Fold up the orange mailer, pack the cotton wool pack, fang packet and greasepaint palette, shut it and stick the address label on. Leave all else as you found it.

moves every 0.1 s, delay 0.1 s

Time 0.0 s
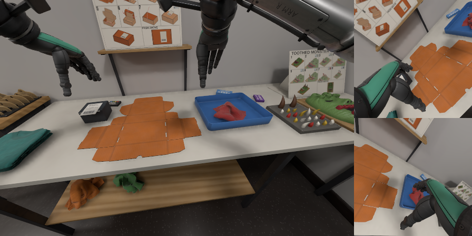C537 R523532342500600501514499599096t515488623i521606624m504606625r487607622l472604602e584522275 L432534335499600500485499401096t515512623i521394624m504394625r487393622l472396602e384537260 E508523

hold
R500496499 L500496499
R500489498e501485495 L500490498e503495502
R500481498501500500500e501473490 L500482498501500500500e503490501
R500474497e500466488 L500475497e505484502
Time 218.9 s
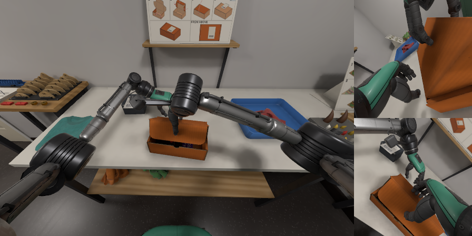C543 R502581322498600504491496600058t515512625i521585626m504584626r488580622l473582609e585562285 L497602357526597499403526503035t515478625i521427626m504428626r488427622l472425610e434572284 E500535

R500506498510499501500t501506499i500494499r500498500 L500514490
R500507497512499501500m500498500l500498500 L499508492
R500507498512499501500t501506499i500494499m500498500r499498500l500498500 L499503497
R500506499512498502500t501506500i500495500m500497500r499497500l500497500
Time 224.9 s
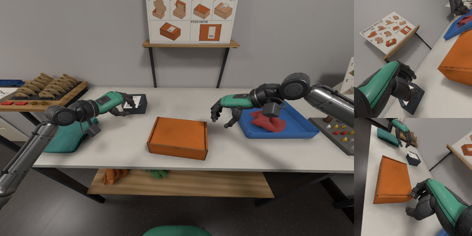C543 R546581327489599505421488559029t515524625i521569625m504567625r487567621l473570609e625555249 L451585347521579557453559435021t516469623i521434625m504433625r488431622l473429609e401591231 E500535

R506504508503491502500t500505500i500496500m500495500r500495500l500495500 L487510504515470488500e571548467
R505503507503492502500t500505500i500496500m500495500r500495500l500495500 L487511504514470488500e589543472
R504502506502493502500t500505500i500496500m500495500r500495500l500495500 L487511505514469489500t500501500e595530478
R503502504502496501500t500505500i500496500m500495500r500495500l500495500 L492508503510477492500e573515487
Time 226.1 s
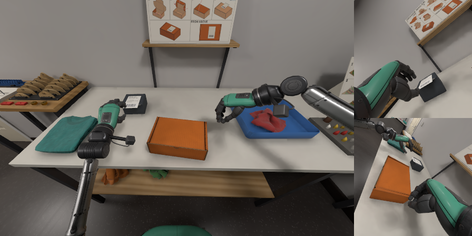C543 R549582331484598508414482547000t515542625i521554625m504551626r487551622l473553609e624556250 L443589350497559581502581441028t515474625i521432625m504431625r488431622l473429609e444609218 E500535

Rt501503499i500499500
Rt501510496i500496498m500497498
Rt502516494i499494497m500496498
Rt501508498i500497499m500498499 L500501502t500498500i500502500m500502500r500502500l500502500
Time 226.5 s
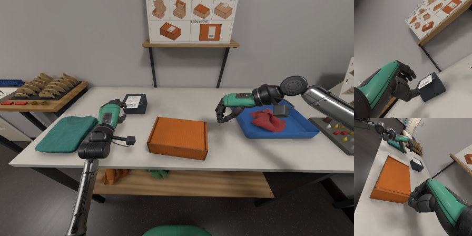C543 R549582331485598508414482547000t515544624i521553625m504550625r487551622l473553609e624556250 L444589350497559581502581441028t515474625i521432625m504431625r488431622l473429609e444609218 E500535

Rt501503499i500498499m500499500 L499508511t501494499m500501500
L498515522500501500500t500499500m500502500
R500500500 L498519528
L498518529500501500500t500502500
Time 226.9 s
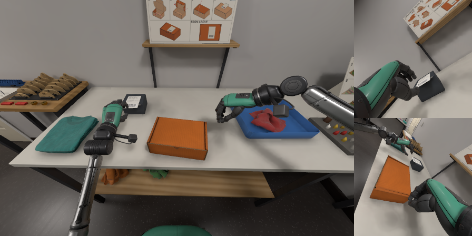C543 R549582331485598508414483547000t515544624i521554625m504550625r487551622l473553609e624556249 L443595358498559581502581441024t515472625i521433625m504433625r488433622l473431609e442609224 E500535

L498513530
L498508530
L499504525
L500502517
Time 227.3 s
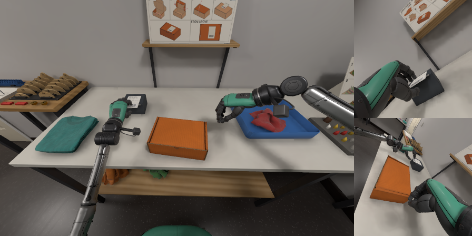C543 R549582331485598508414483547000t515544624i521554625m504550625r487551622l473553609e624556249 L443599370498559581501581441024t515473624i521433625m504434625r488433622l473431609e441608235 E500535

L500500509
hold
hold
Lt500497500i500503500m500503500r500503500l500503500
Lt500495500i500505500m500505500r500505500l500505500
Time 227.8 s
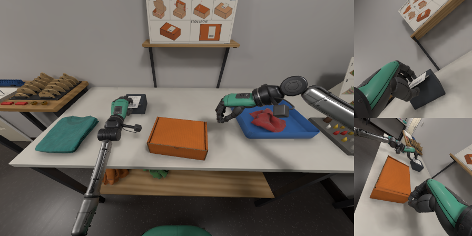C543 R549582331485598508414482547000t515544624i521554625m504550625r487551622l473553609e624556249 L443599372498559581501581441024t515473624i521434625m504434625r488433622l473431609e441607237 E500535

Li500505500m500505500r500505500l500505500
Lt500496500i500506500m500505500r500505500l500506500
Lt500496500i500506500m500505500r500505500l500506500
Lt500496500i500506500m500505500r500505500l500506500
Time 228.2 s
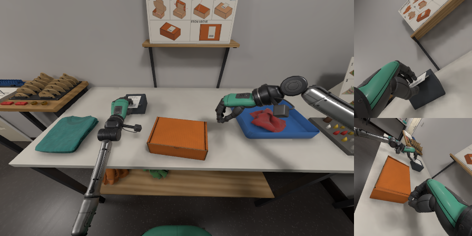C543 R549582331485598508414482547000t515544624i521554625m504550625r487551622l473553609e624556249 L442599372498559581501581441012t515467624i521440626m504440625r488439622l472438610e441607237 E500535

Lt500496500i500506500m500505500r500506500l500506500
Lt500496500i500506500m500505500r500506500l500506500
Lt500495500i500505500m500505500r500506500
Lt500495500i500501499m500502500
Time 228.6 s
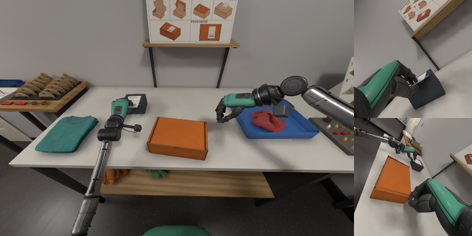C543 R549582331485598508414482547000t515544624i521554625m504550625r487551622l473553609e624556250 L443599372498559581501581441003t515464625i521446626m504446626r488446622l472445610e441607237 E500535

Lt500495498i500505498m500502499r500505500l500504500
Lt501487495i499509496m500504497r500505499l500505500
Lt502479491i499512495m500506496r500504498
Lt503476490i499511495r501504498
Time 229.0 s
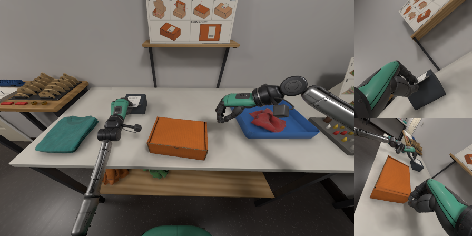C543 R549583331485598508414482547000t515544624i521554625m504550625r487551622l473553609e624556250 L442599372498558581501581442000t515463625i521449626m504448625r487450622l472450610e441607237 E500535

Lt503478491i499511495m500504498
Lt502480492
Li498511495
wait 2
L500500488
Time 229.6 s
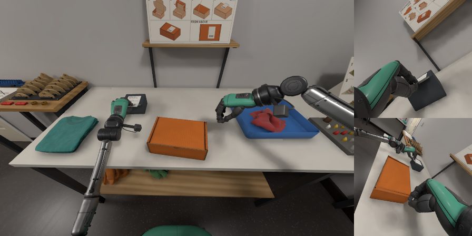C543 R549583331484598508414482547000t515544624i521554625m504550625r487551622l473553609e624556250 L442598373498558582501582442000t515461624i520449626m504448624r488450622l472451610e441607237 E500535

L500496476
L501487463
L501477454
L501469453
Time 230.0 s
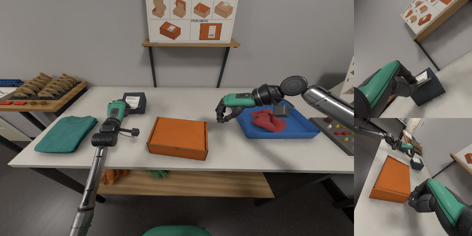C543 R549582331484598508414483547000t515544624i521554625m504550625r487551622l473553609e624556249 L443593359498559581501581441000t514460624i520451625m504448624r488453621l472451610e441609226 E500535

L501464461e483498473
L501458471e468494486
L503454477e469494498
R499500500 L514459479501501500500
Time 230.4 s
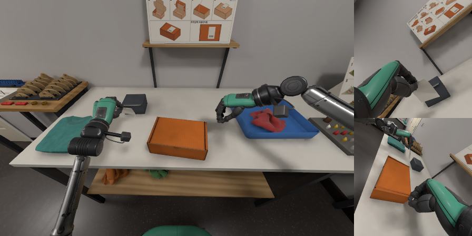C543 R549583331485598508414483547000t515544624i521554625m504550625r487551622l473553609e624556249 L444576346498559581501581441000t514460624i520451625m504448624r488454621l472451610e432607219 E500535

R498500499 L529470480502502500500e502501500
L541485482503503500500e509502495
R498499500 L548499487503504500500e509501493
L551506504504504500500e505501509
